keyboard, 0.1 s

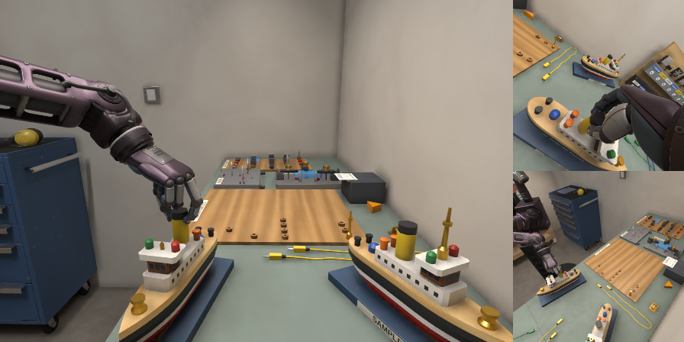R -127 192 451, 6 100 1, 97 -6 -24, 17, tips 12 25 104, 20 54 105, 5 56 105, -9 36 47, -18 35 43. Base. Camera 357, 0 26 97, 100 1 0

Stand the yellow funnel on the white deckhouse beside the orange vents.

> d2 x15
